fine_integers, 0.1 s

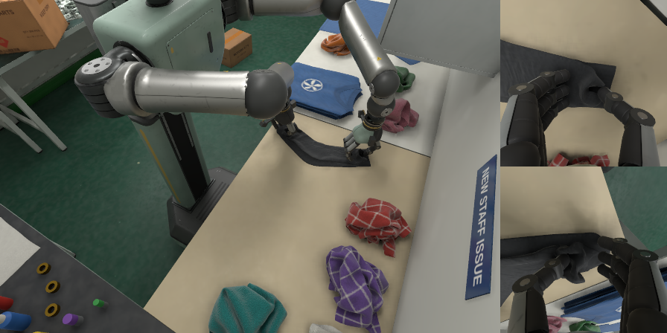R 332 204 809, 2 28 -96, -89 44 11, 39, tips 0 -29 145, 23 28 147, 0 28 146, -23 27 147. L 626 210 807, 0 1 -100, 89 46 0, 40, tips 0 29 145, 23 -27 146, 0 -28 146, -23 -27 147. Base. Camera 608 -506 1592, -32 49 -81, 87 49 -4
33216,20406,80897,-15393,25275,3482,3943,0,-2914,14479,2303,2787,14684,0,2799,14642,-2303,2723,14689,62554,21042,80723,-16337,-26751,-63,3980,0,2950,14484,2303,-2741,14625,0,-2801,14647,-2303,-2743,14672,0,0,0

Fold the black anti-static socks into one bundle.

33112,20393,80911,-15393,25277,3483,3960,0,-2941,14471,2303,2760,14706,0,2857,14632,-2303,2693,14689,62583,21066,80701,-16337,-26749,-56,4069,0,3004,14521,2303,-2761,14611,0,-2894,14661,-2303,-2779,14645,2,0,1
